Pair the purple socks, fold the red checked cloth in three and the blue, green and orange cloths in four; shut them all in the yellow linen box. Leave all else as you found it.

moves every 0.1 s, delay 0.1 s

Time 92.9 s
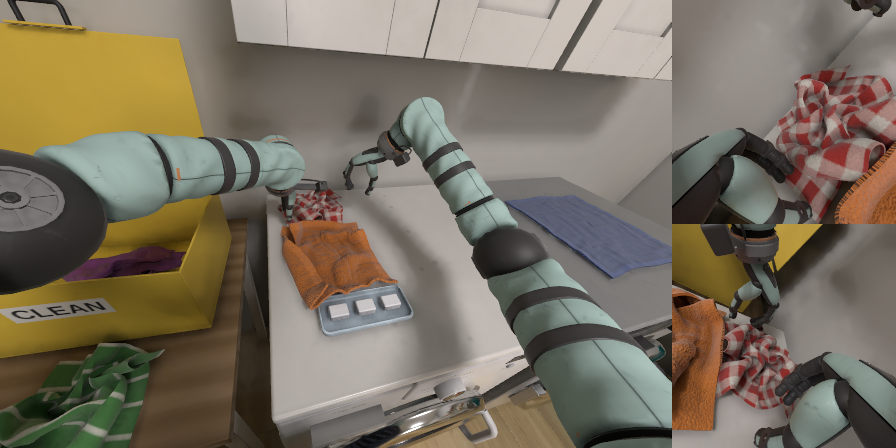C539 R523570375500600500412500547035t513515605i518563606m504563605e573557307 L479586366500600499523499403030t513482605i518439605m504439605e451525277 E485522

L499499497
hold
L499499498
L499503498
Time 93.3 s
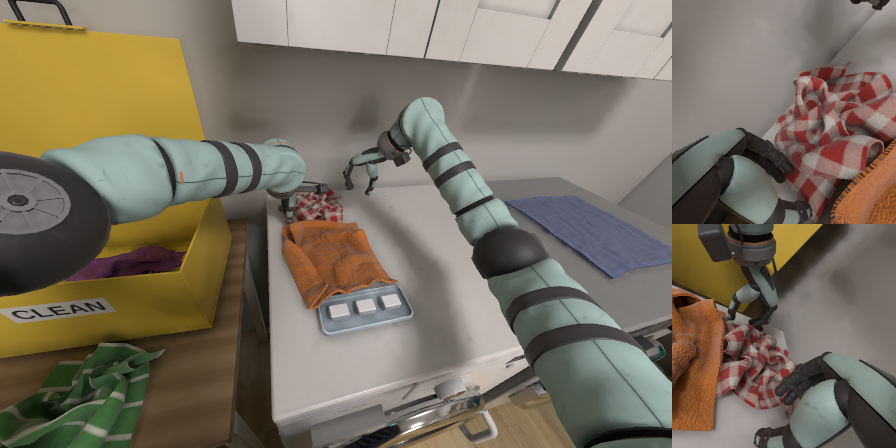C539 R523570375500600500412500547035t513515605i518563606m504563605e573557307 L479587366500600500524500403031t513482605i518439605m504439605e451525277 E485522

L499507498
L499508498
L499508498
L500508497
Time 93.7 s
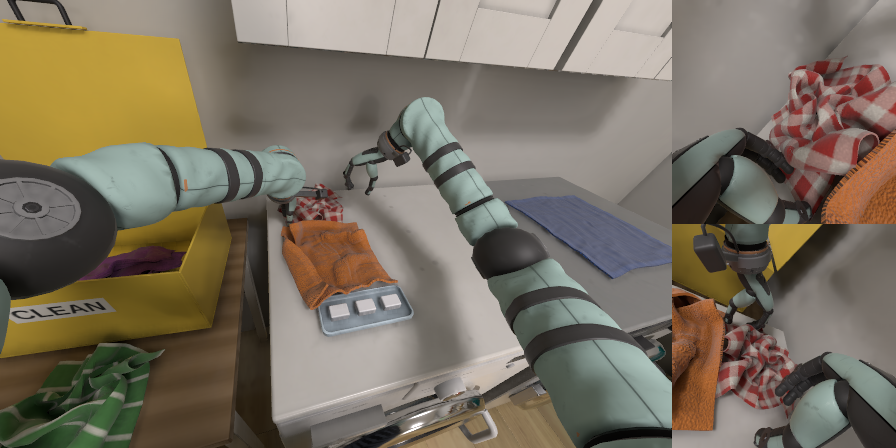C539 R523570375500600500412500547035t513515605i518563606m504563605e573557307 L479590366500600500524500403031t513482605i518439605m504439605e451527277 E485522

L500508497
L499507497
L499506498i500501500
L499504499
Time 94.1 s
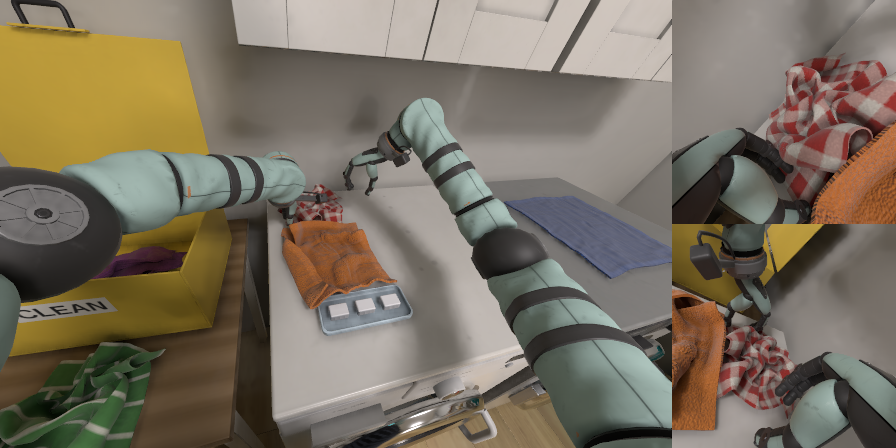C539 R523570376500600500412500547035t513515605i518563606m504563605e573557308 L479592366500600500524500403030t513481604i518438605m504439605e451529278 E485522

Lt500502500
L499503498m499499501
hold
R499498498 L499502498
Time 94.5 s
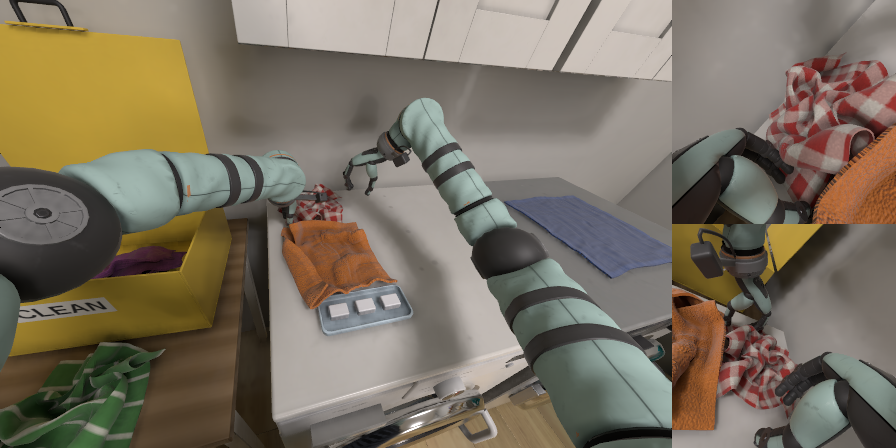C539 R523571376500600500412500547035t513515605i518563606m504563605e573557307 L479592366500600500524500403030t513482604i518439605m503440605e451528278 E485522

Lm500498501
L499501497
Lt500498500i500502500m500500501
L499502498t501492499i500505499m500503499
Lt501483496i500511497m500506498
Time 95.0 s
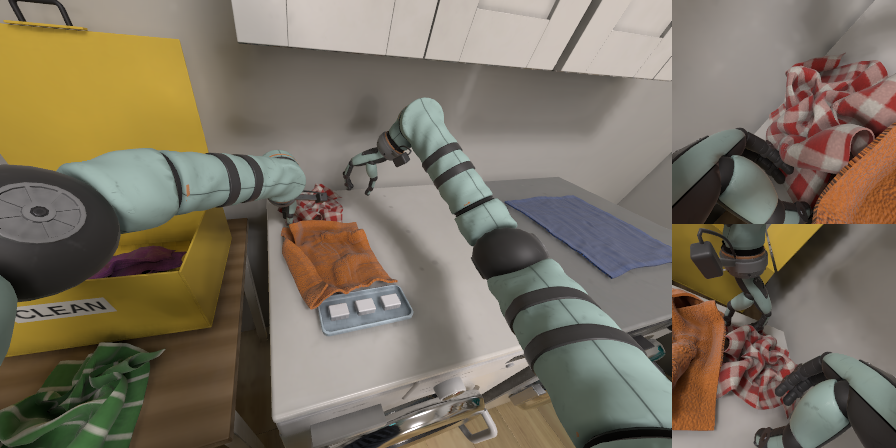C539 R523570375500600500412500547035t513515605i518563606m504563605e573557307 L479592366500600500524500403030t513482604i517440605m503440605e451528278 E485522

Lt502478494i500515496m500508498
Lt502481494
Lt501490497m500505500
L500501497t500499500i500503500
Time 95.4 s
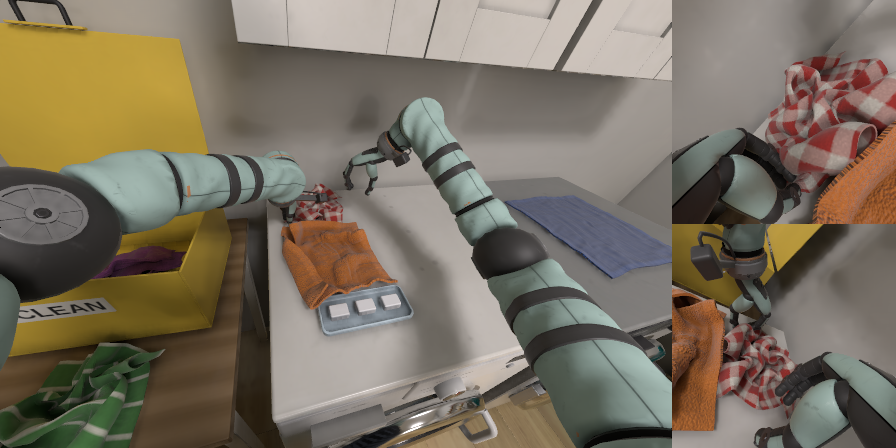C539 R523570375500600500412500547035t513515605i518563606m504563605e573557307 L479592366500600500524500403002t514464600i518452602m503448603e451528278 E485522

Lt499502502i500501501m500501501
L499502497t499504502i500500501
Lt499504502i500499501m500500501
Lt499503501
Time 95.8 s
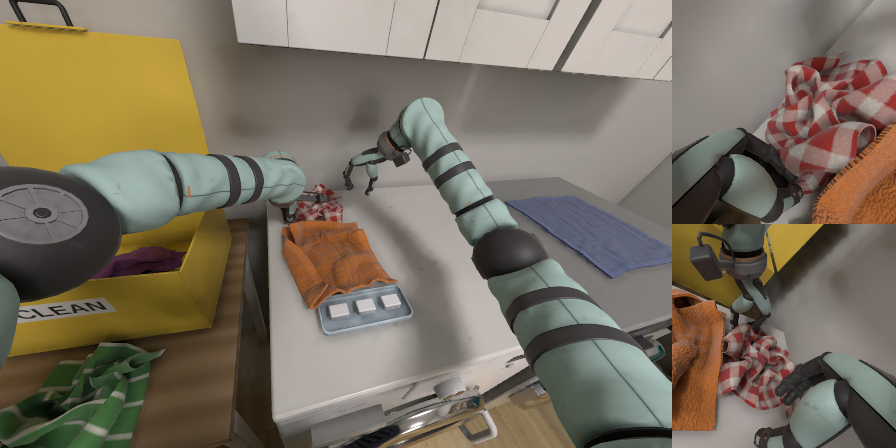C539 R523570375500600500412500547035t513515605i518563606m504563605e573557307 L479592366500600500524500403004t514467602i518452604m503450604e451528278 E485522

Lt499504501i500498501m500499501
Lt499507501i500495501m500497501
Lt499509502i500493502m500495502
Lt499508502i500492502
Lt499508502i500492502m500494502
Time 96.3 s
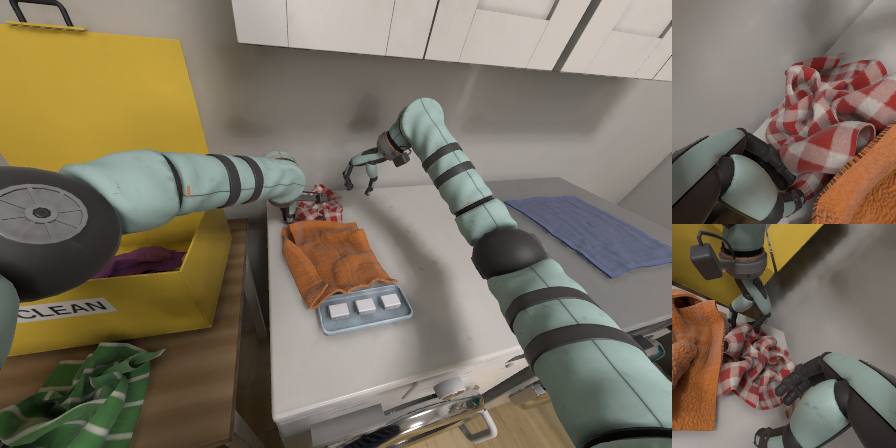C539 R523570375500600500412500547035t513515605i518563606m504563605e573557307 L479592366500600500524500403011t513472603i517449604m503448604e451528278 E485522

L499503498t499505501i500495501m500496501
Lt500504501i501496501m500497501
L499503498t500500501i501500501m500501501
Lt501491498i500504499m500502499
Lt502480493i499512496m500506498
L500502498t503474489i499516493m500509496
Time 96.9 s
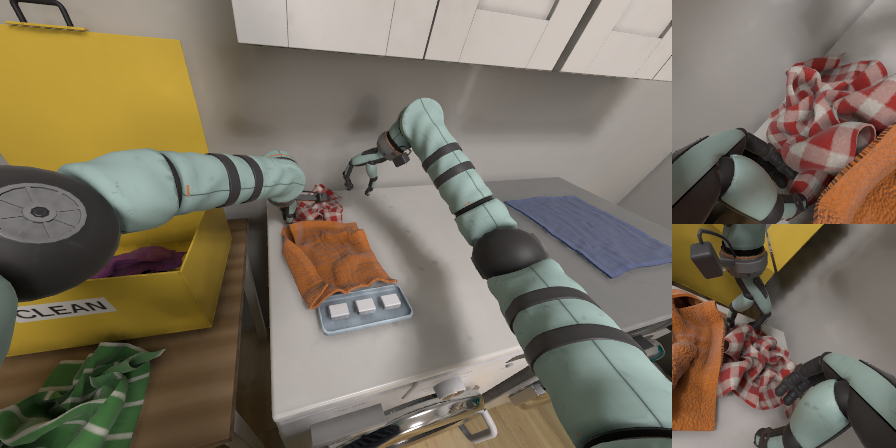C539 R523570375500600500412500547035t513515605i518563606m504563605e573557307 L479592366500600500524500403015t513474604i518447605m504446605e451528278 E485522

Lt503479490i499514494m500508497
L499501498t503480490i500514494m500506498
hold
L499502498t502483492i500513495
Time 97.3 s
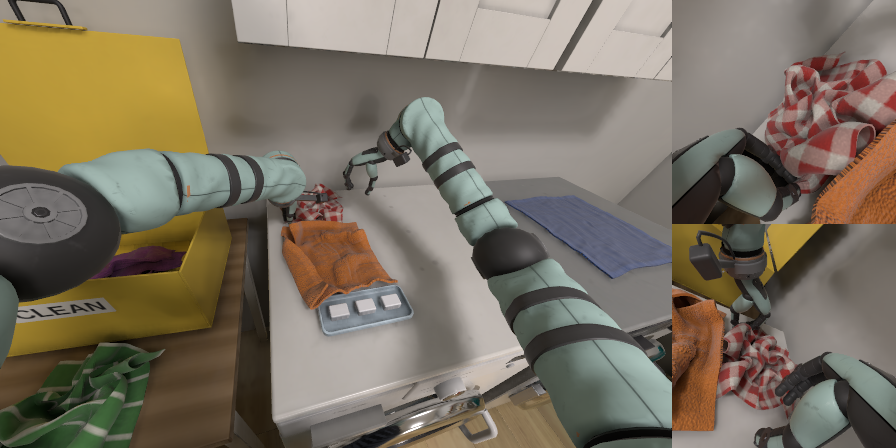C539 R523570375500600500412500547035t513515605i518563606m504563605e573557307 L479592366500600500524500403000t514464602i517452603m503453602e451528278 E485522

Lt501486494i498511496m500502500
Lt500491497i498508498m500500501
Lt501490496i499509497
Lm500501500
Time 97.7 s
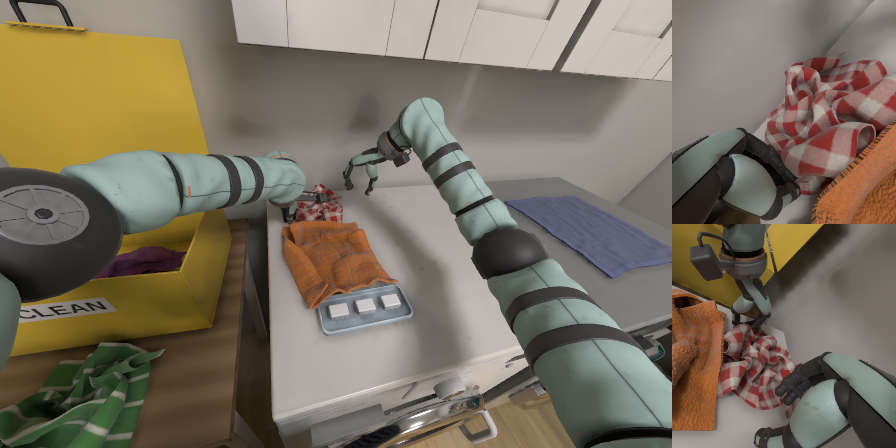C539 R523570375500600500412500547035t513515605i518563606m504563605e573557307 L479592366500600500524500403000t513464602i517452604m503455603e451529278 E485522

Lt502487495i500511496m500502500
Lt503480490i500516493m501504498
Lt503477488i499518492m501505498
Lt503475486i497519491m500505498
Lm500505498
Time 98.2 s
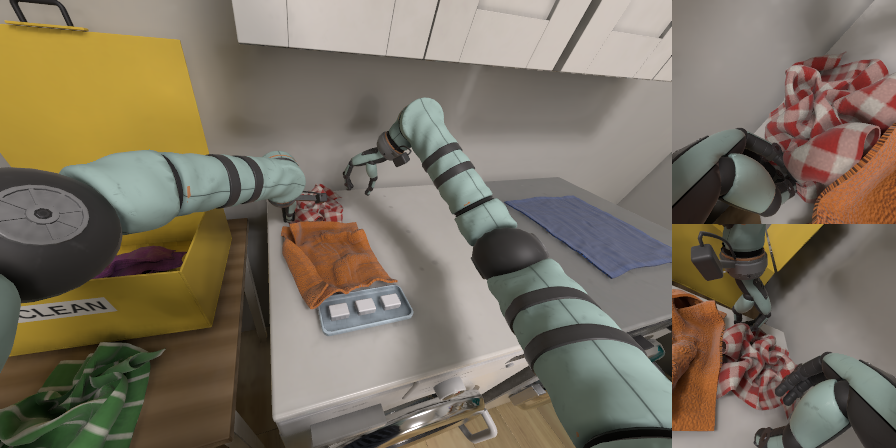C539 R523570375500600500412500547035t513515605i518563606m504563605e573557307 L479592366500600500524500403000t512458600i522455603m504457602e451529278 E485522

Lt505480488
L499502497i496518491m501506497
hold
Lt506480488m500507497
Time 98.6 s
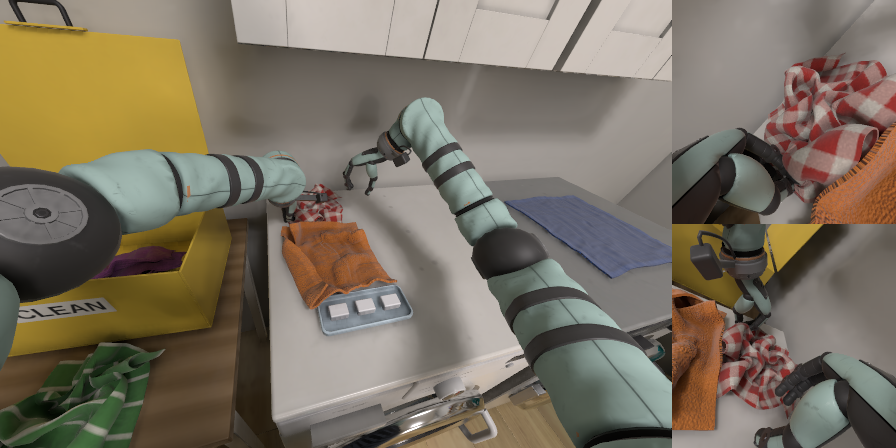C539 R523570375500600500412500547035t513515605i518563606m504563605e573557307 L479592366501600500524500403000t511458600i519455604m504456603e451528278 E485522

Lt506479487i498519490
Li498519490
hold
R499499499500502500500t500501500 L498502498499501500500
R496501498500508500500 L497499497499504500500i498519490
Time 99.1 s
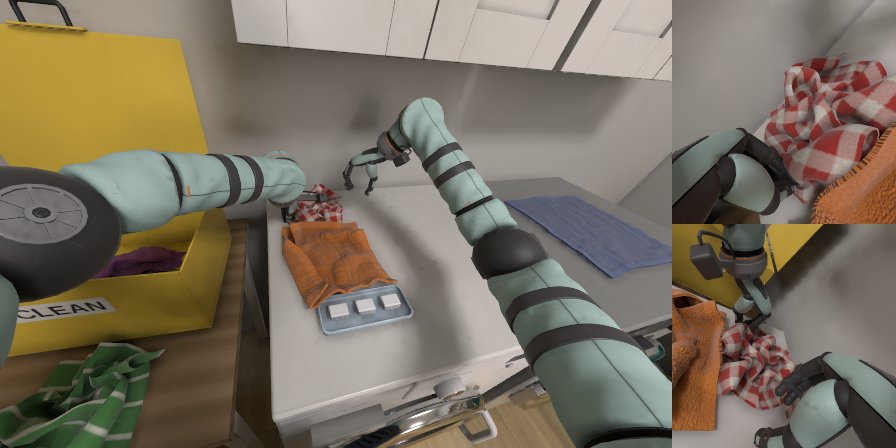C539 R523570375500600500412500547035t513515605i518563606m504563605e573557307 L479592366500600500524500403000t510458600i518455604m502457603e451528278 E485522

R494502497500513500500i500499500 L497497497500507501500
R494502496501514500500 L496495497500508501500t506478487
R494502495501515500500t500501500m500499500 L497493497500508500500m502507497
R494502495500515500500 L497492497500508500500
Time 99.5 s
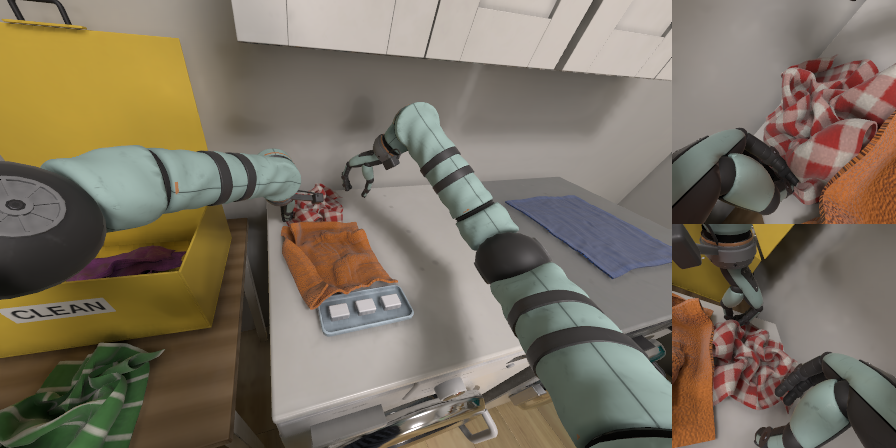C539 R521572375500600500420500561034t513516605i518562606m504563605e575559306 L478591365500600499515499401000t510458600i518456604m502457603e448527277 E485522

R494503496500514500500 L497492497500508500500i498519490
R494503497500514501500i500499500 L496492497500508500500m500508496
R494503496500515501500 L496493497500508500500
R493503495500515500500t500501500m500499500 L495494497500508499500t506478486m500509496
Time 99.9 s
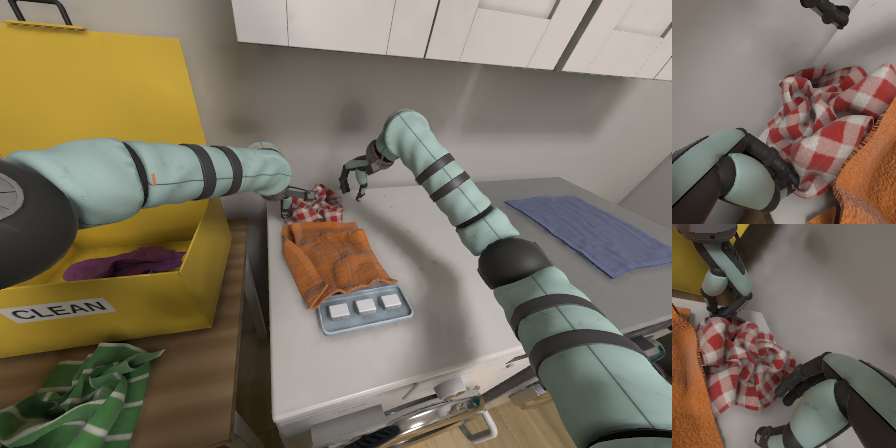C539 R519574374500600500436500577033t513516605i518562605m504562605e577561306 L477588365499600499503499400000t511457601i518457604m504456604e444526277 E485522

R493504495500514500500 L495494497500509499500
R492504496500514500500 L494494497500510500500
R492504496500514500500 L494495496500510500500
R492504495500514500500 L494494497500509499500
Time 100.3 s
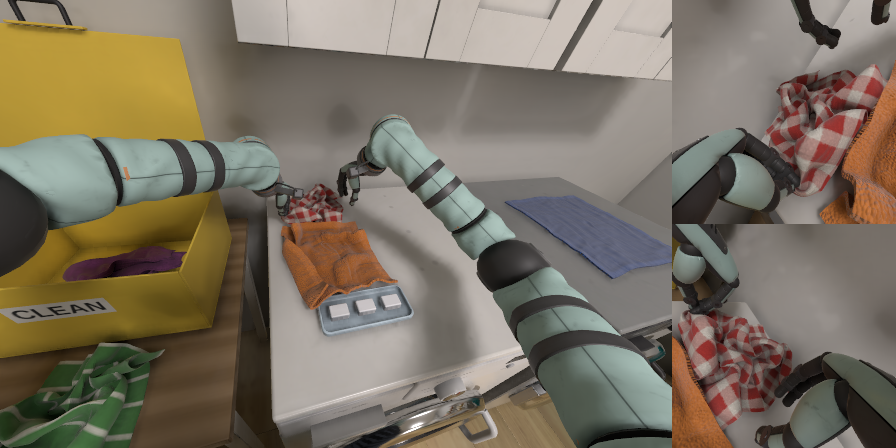C539 R516576372500600500455500589032t513517605i518561605m504561605e576562306 L475586365499600499489499401000t511457601i518457604m505456604e438526277 E485522

R493504495500514500500 L494494497500509500500
R493504496500514500500 L495495496500509500500
R493504496500515500500 L495494496500509500500
R493504495500515500500 L494494497500510500500
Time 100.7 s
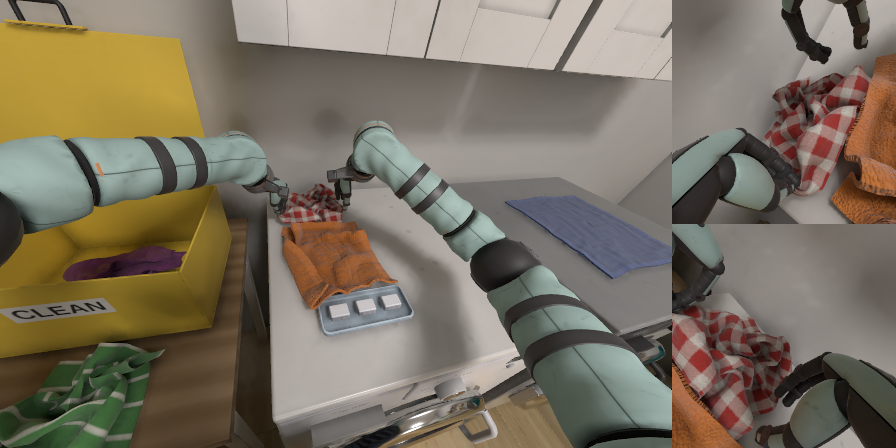C539 R513578371500600500476500597031t513517605i518561605m504561605e574562306 L473584364500600499475499403000t511457601i518457604m505456604e433528276 E485522

R493503496500512500500 L495495497500509499500
R496501497501507500500 L497496497
L499498498500501500500
hold
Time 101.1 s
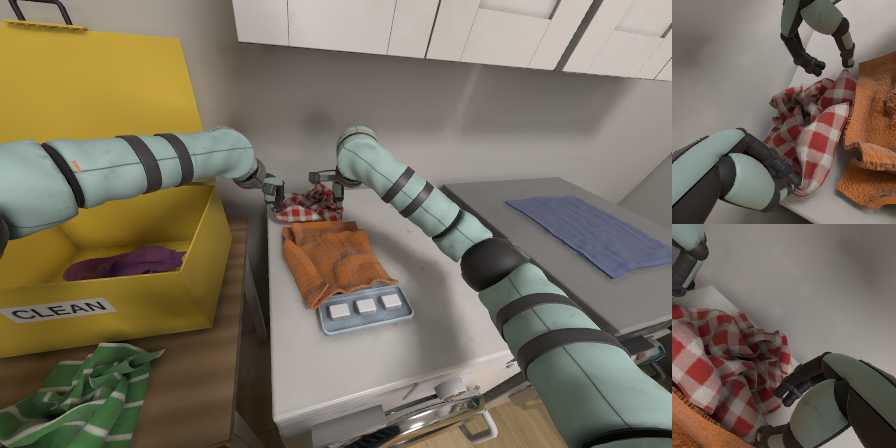C539 R510580370500600501493499600031t513517605i518561605m504561605e571562307 L471583363500600499464500407000t511457601i518457604m505456604e430529276 E485522

hold
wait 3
R499498498
hold
hold
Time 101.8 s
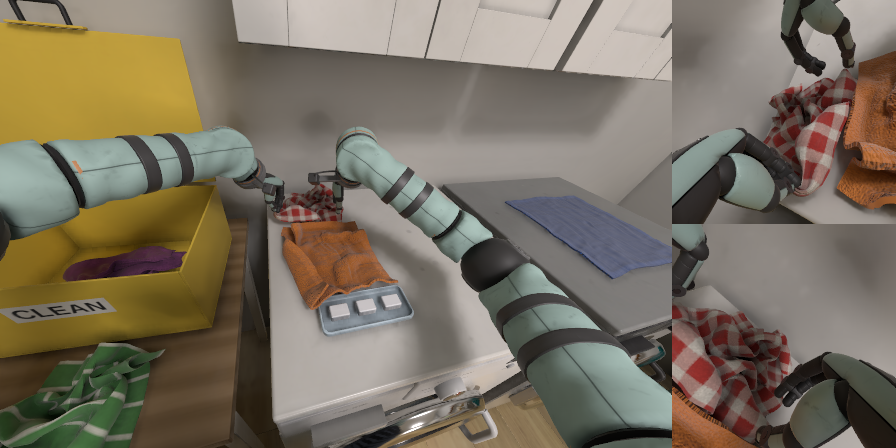C539 R510580370500600501493499600031t513517605i518561605m504561605e570563307 L471583364500600499464499407000t511457601i518457604m505456604e430529276 E485522

R500502499499500500500
R501505500
R502506501
R502506502500500499500
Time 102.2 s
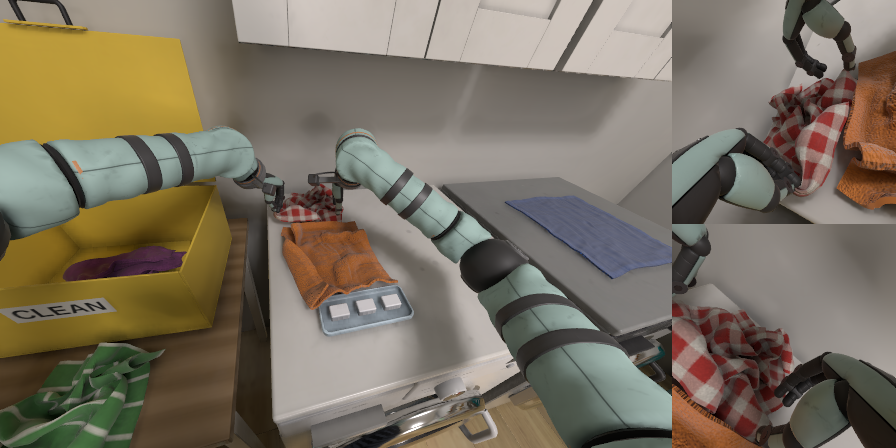C539 R510582370500600500493500600031t513517605i518561605m504561605e570563307 L471583364500600499464499407000t511457601i518457604m505456604e430529276 E485522

R501506501
R501506500
R501507500
R500507499
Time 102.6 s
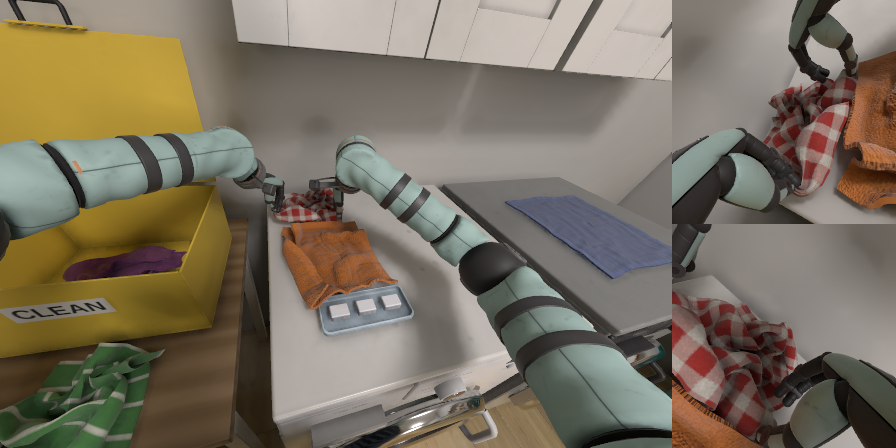C539 R511585371501600500493500600031t513517605i518561605m504561605e570565306 L471583364500600499464499407000t511457601i518457604m505456604e430529276 E485522

R500506499
R500505498t500503500i500497500m500498500
R500503497t500507499i500495499m500498499
Rt500502500i500498500m500498500
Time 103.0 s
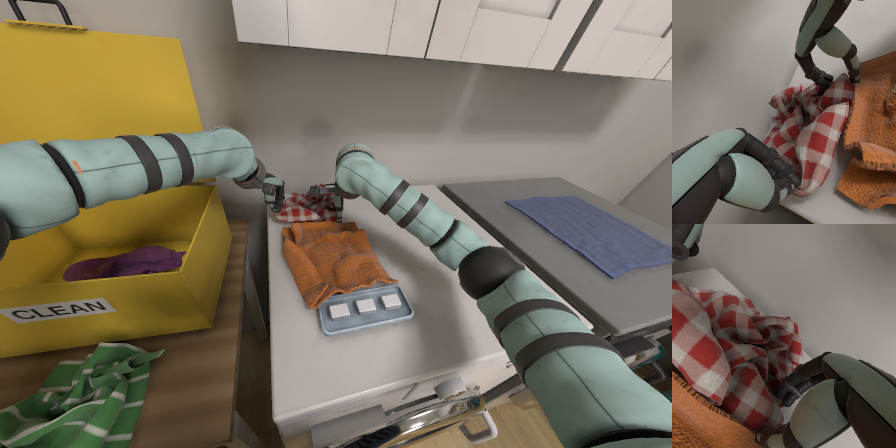C539 R511589371501600500493500600031t513517605i518561605m504561605e571567306 L471583364500600499464499407000t511457601i518457604m505456604e430529276 E485522

R500498497t500504499i500497499
Rt501512497i500492498m500495499
R500498497t500502500i500497500m500496500
R500498496t500505499i500497500m500498499
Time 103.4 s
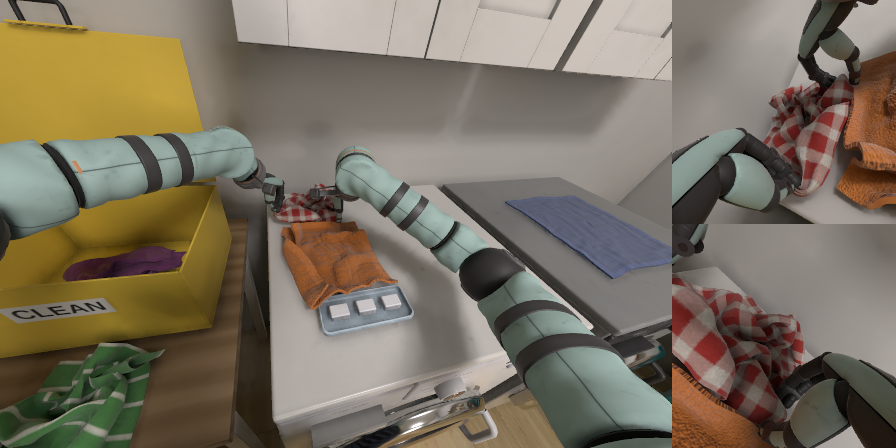C539 R511589371500600500493500600020t513524604i518555604m504558605e571567306 L471583364500600499464499407000t511457601i518457604m505456604e430529276 E485522

Rt499496502i500503502m500500501
R500498497t499500501i500498501m500496501
R500498496t499501501m500496501
Rt500504500i500495500m500495500
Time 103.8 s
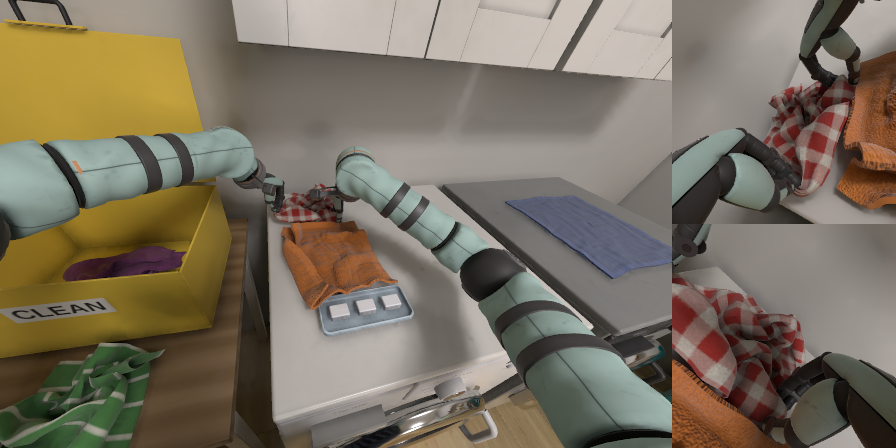C539 R511589370500600500493500600017t513525604i518555606m504555605e572567306 L471583364500600499464499407000t511457601i518457604m505456604e430529276 E485522

R500498497t501509498i500493498m500497499
R500498497t502521492i499485494m500493497
R500498496t504530484i499479490m500489495
Rt504526485m500490495
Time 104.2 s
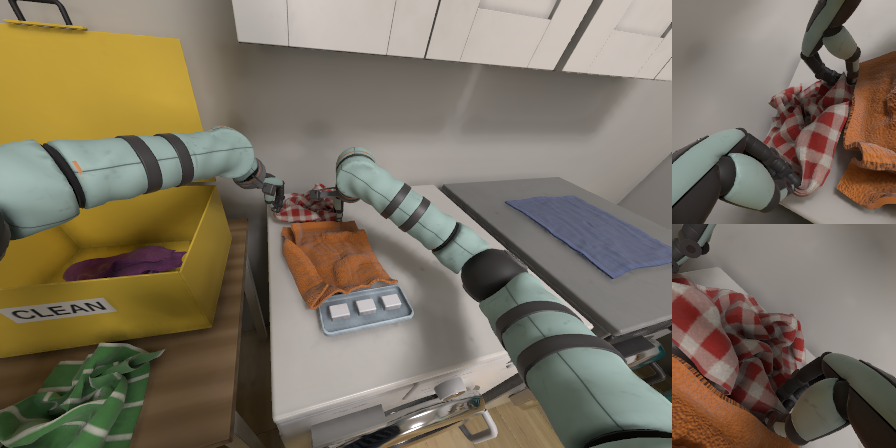C539 R511589369500600500493500600002t513534603i517547604m504550605e572567305 L471583364500600499464499407000t511457601i518457604m505456604e430529276 E485522

R500499497i499481491
R500499497t504526485
R500498497i499480490
Ri498480490m501494498
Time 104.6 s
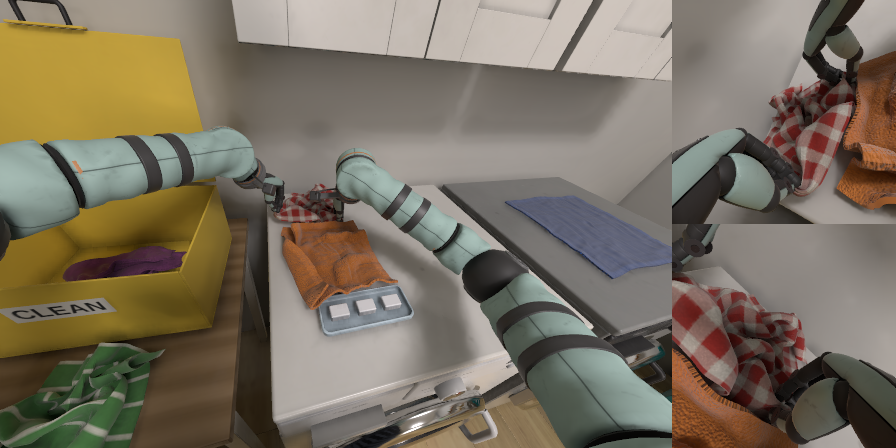C539 R511590369501600500493500600000t512537601i518547604m503545602e573568305 L471583364500600499464499407000t511457601i518457604m505456604e430529276 E485522

Rm501493497
Rt505524487
Ri498480490m500492497
hold
R500497499500499500500t506524486i498479489 L500497497
R502491500500496500500t506525485i498479489m501491496 L501493496500497500500e505495500
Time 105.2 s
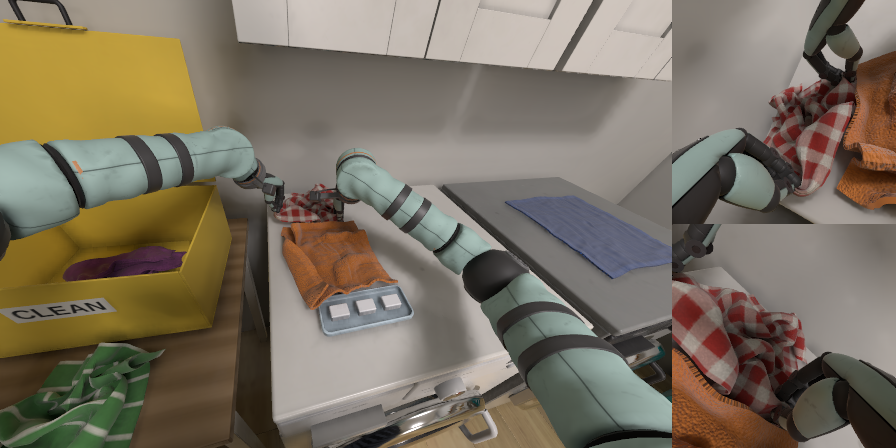C539 R511589368501600500493500600000t511538602i518546605m503545604e573568305 L471583364500600499464499407000t511457601i518457604m505456604e430529276 E485522

R504484501500493500500 L501488496500493500500
R505480501500492501500 L502484495501492500500
R506480501500492501500 L501484495501492500500
R507481499502492501500i498479489 L501486494502494500500
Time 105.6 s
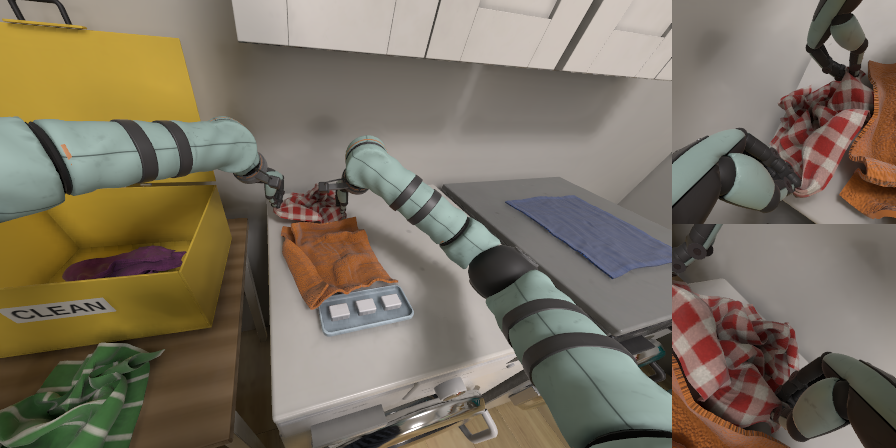C539 R513583369500600499483500599000t511538602i518545605m504545604e574565305 L472578362500600500473500404000t511457601i518457604m505456604e431524275 E485522

R509482498504493501500 L501487493504496500500
R510483498504494501500 L501486492505496499500
R509482498504493501500 L501487491504496499500
R509482498505493502500 L500488492504496499500
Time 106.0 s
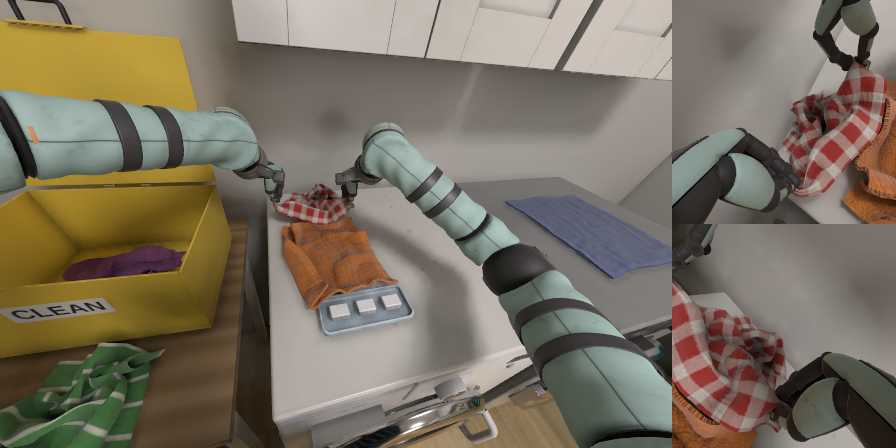C539 R517576369498600505472495596000t511538602i518545605m504545604e579563305 L472573360501600506480506402000t511457601i518457604m505456604e430517272 E485522

R509483498505494502500 L501488493505497499500
R510483498504494501500 L501487492505497500500
R509483497504493501500 L501487492504496500500m499509495
R509483497504493501500 L501488492504496499500e505487494
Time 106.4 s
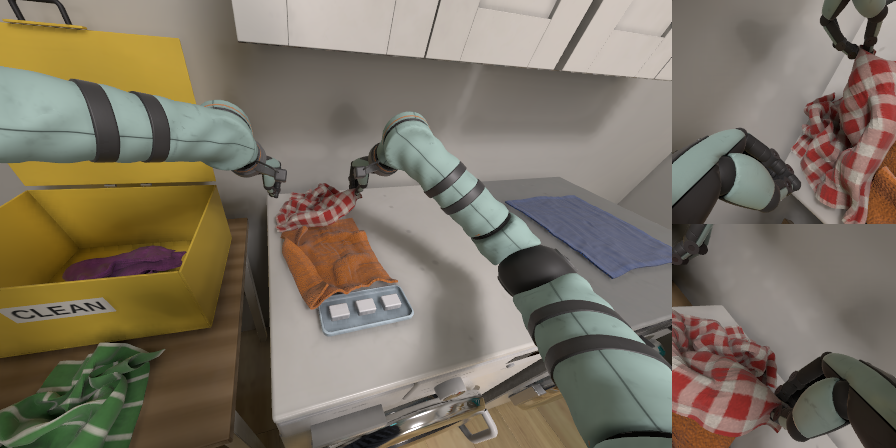C539 R521569369495599511463488592000t511538602i518545605m504545604e585562303 L473568358501599513486513402000t511457601i517460603m505456604e429510268 E485522

R506489498502496501500 L500492495
L500496497
hold
Lt506480487i499514492
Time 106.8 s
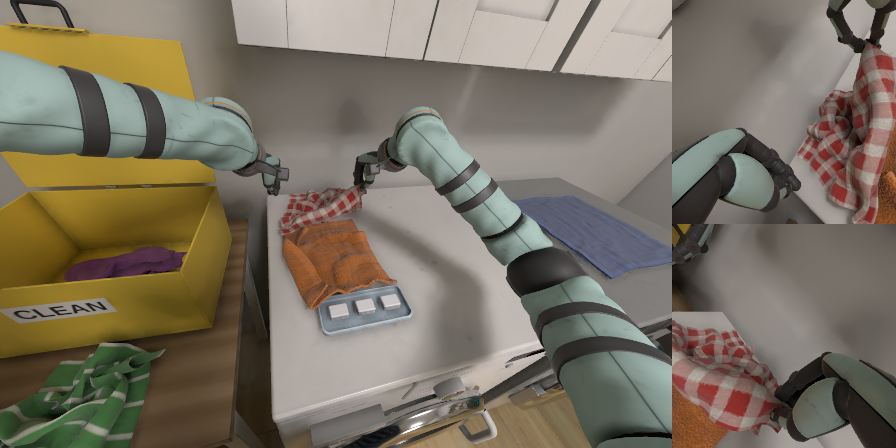C539 R523566369493599513459485590000t511538602i518545605m504545604e587562303 L473566357501599516489516402000t511456600i517461603m502457603e430506266 E485522

R499497499 Lt504487492i500509496m501506498
Lt503494496i501504499m501503499
Lt502501499i503499501m501501500
Lt502506501i504495503m501499501
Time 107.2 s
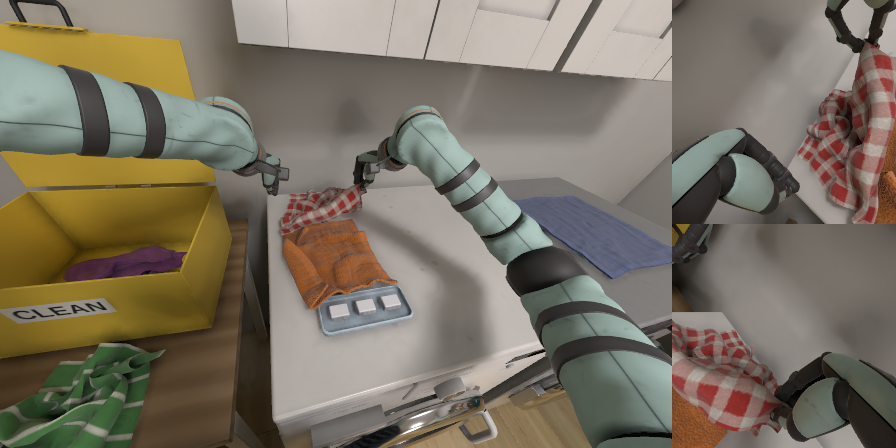C539 R523566369493599513459485590000t511538602i518545605m504545604e587561303 L473566357501599515488516402000t510458600i517461603m502456604e430506266 E485522

Li502495503 B500496500
Lt500506501i501496502 B500488500
B500477500
Lt500501500i499502499 B500466500
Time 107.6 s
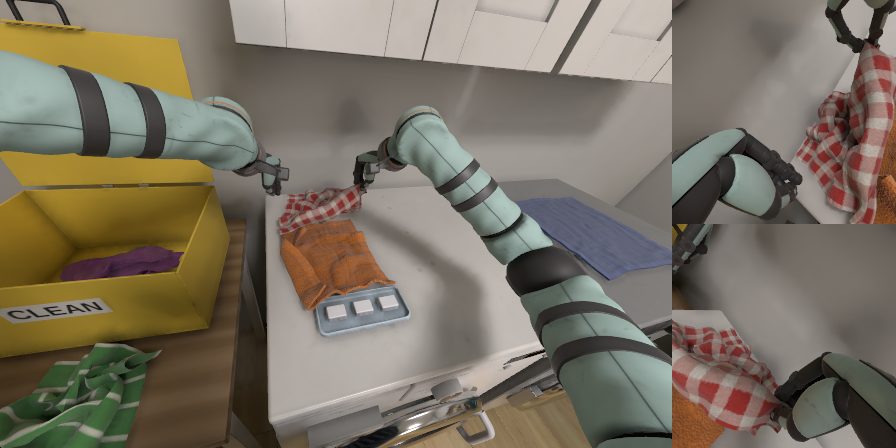C539 R524566370494599513459485590000t511538602i518545605m504545604e588561303 L474566357502599516489516402000t511463601i520455606m503455605e431506266 E485522

Lt502487495i499509496m500505498 B500457500
Lt504476487i498515491m501509495 B500449501
Lt504477488 B500443501
Lt502487494i500505496m501505497 B500438500
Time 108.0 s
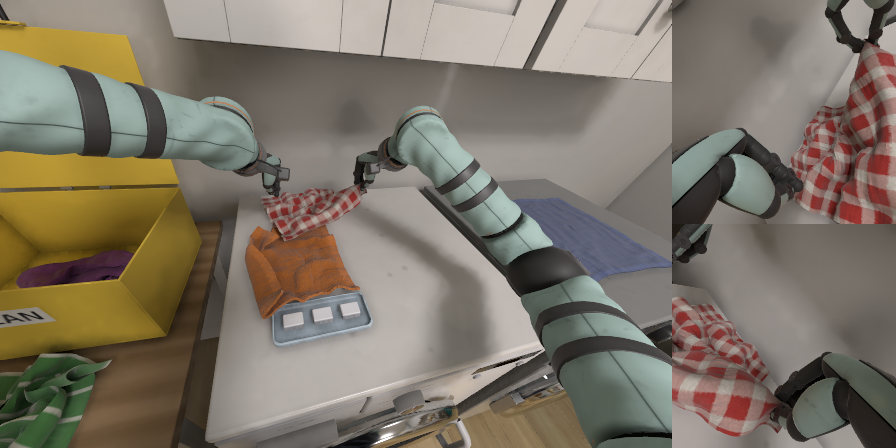C539 R523566370493599513459485590000t511538602i518545605m504545604e585561302 L473566357502599515488516402000t510459600i517463603m503456605e428506266 E485522

Lt502495498i503499501m500503499 B500436500
Lt501504501i503494504m500501500 B500435500
Lt500506502i500492504 B500435500
Li499495502 B500438500
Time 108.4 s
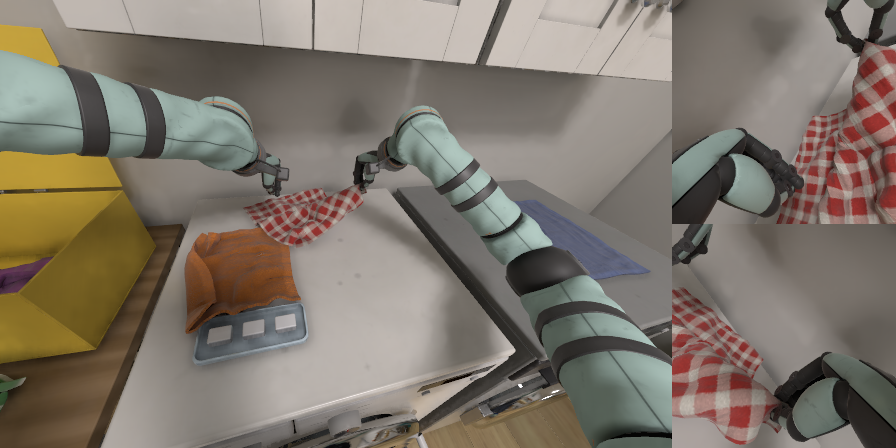C539 R523566369493599513459485590000t511538602i518545605m504545604e584561302 L473566357501599515488515402000t511459600i520459605m503455605e427506265 E485522

B500444500
Lt500501500i499501499m501501499 B500450500
Lt501487494i499510495m501505497 B500459500
Lt503476487i498517490m501509495 B499468501
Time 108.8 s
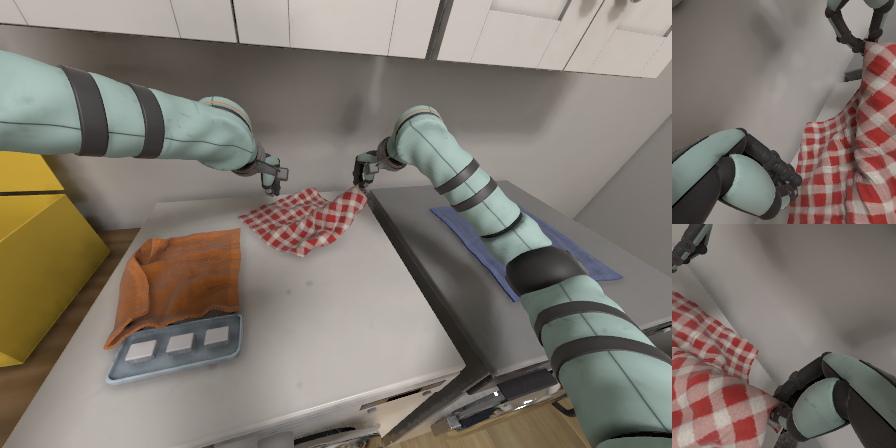C539 R523566369493599513459485590000t511538602i518545605m504545604e584561302 L473566357501599515488515402000t511463601i519457606m503455605e427506265 E485522

Lt503478488 B499478500
Lt499510503i500494503m500499501 B500489500
Lt500507503i503495504m500503501
hold
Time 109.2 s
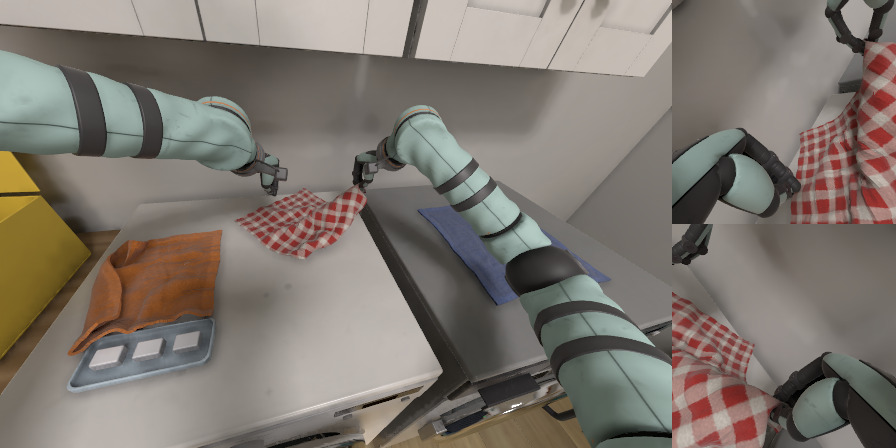C539 R522566369493599513459485590000t511538602i518545605m504545604e586561303 L472565357501599515488515402000t509460601i517460605m503454605e429506266 E485522

Lt500504502
hold
Lt499501500m500502499
hold
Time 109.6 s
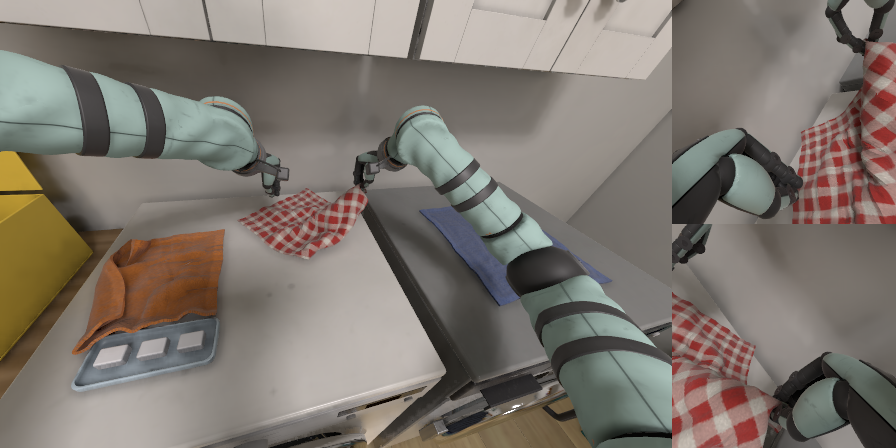C539 R523566369493599513459485590000t511538602i518545605m504545604e588561303 L473566357501599515489516402000t510465603i519459605m503457606e431506266 E485522

Lt499503500i500499500
Lt500501499i500502499m500503498
hold
Lt500500499m500502499
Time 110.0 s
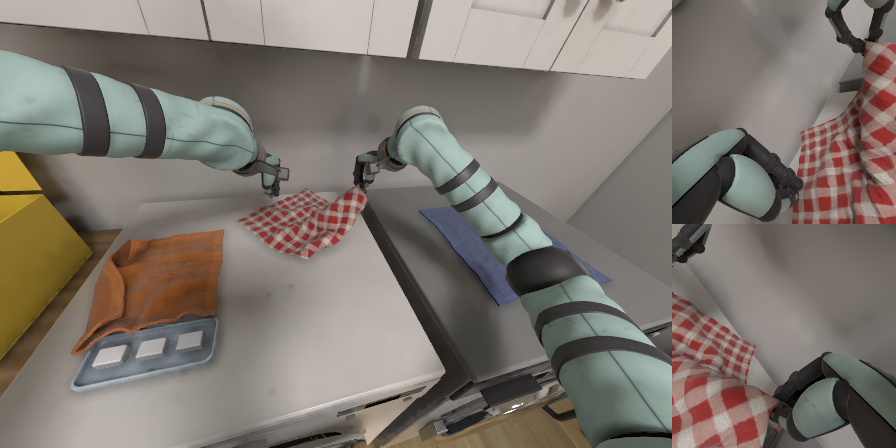C539 R523566369493599513459485590000t511538602i518545605m504545604e587561303 L473566357501599515488515402000t509466602i519462604m503458605e431506266 E485522

Li500499501 E507500
E520500
Lt500499500 E530500
E527500
